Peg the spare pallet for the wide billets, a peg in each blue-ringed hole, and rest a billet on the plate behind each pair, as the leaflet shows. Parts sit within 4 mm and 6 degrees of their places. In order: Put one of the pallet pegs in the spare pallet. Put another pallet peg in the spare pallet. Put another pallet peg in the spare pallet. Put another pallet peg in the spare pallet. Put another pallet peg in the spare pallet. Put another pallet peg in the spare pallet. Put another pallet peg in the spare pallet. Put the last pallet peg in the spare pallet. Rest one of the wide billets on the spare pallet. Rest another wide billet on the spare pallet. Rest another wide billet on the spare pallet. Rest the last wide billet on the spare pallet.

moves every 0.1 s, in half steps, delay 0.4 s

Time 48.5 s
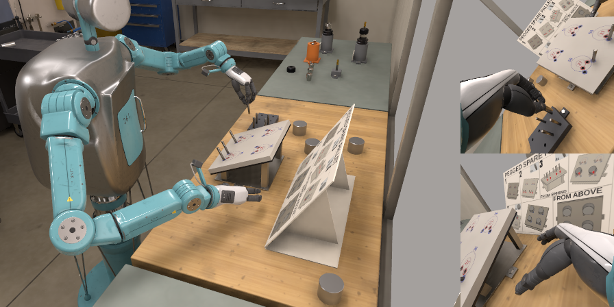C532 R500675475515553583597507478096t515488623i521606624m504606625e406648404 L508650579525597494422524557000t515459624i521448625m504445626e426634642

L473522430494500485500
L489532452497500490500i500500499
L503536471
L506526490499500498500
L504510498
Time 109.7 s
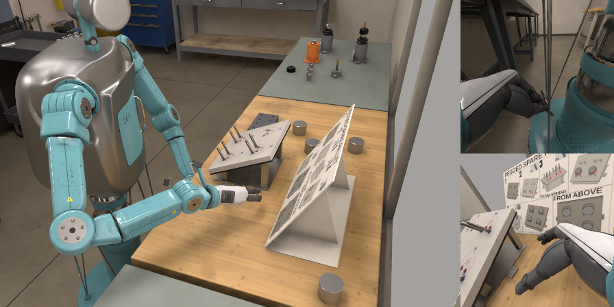C532 R500675475515553583597507478096t515488623i521606624m504606625e406648404 L423756518439579500497498600000t512461624i521455624m504446626e431667584

L505502504508466507500
L505502504508464507500
L504502503507464505500
L504502503507464505500
L502502504507466505500
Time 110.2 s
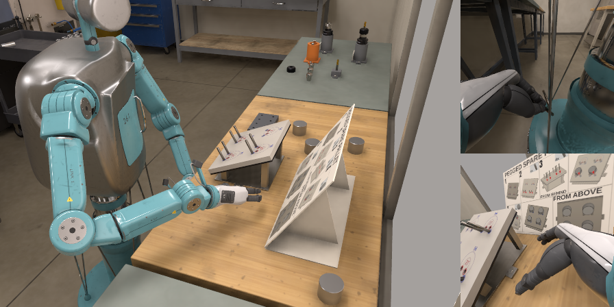C532 R500675475515553583597507478096t515488623i521606624m504606625e406648404 L424756518437578495485494599000t512461624i521455624m504446626e430667588

L500502504505466506500
L499502507496470506500
L500504513488476506500
L501506515481478507500
L498506514479478506500
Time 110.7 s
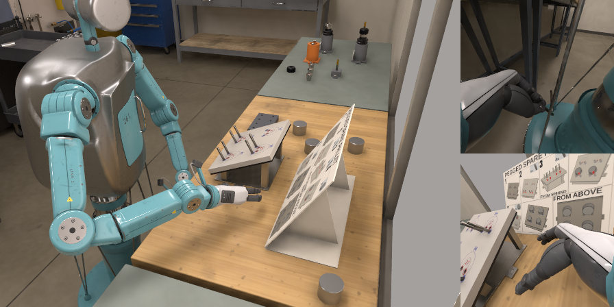C532 R500675475515553583597507478096t515488623i521606624m504606625e406648404 L425757518437575479455486588000t512461624i521455624m504446626e426667597

L497506513479478506500
L497508513480480506500
L497506508488486504500
hold
hold
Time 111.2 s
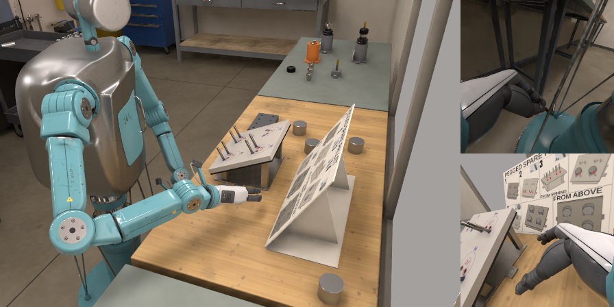C532 R500675475515553583597507478096t515488623i521606624m504606625e406648404 L425757520439568459438492578000t512461624i521455624m504445626e416671599

hold
hold
L498500501
hold
L496500497
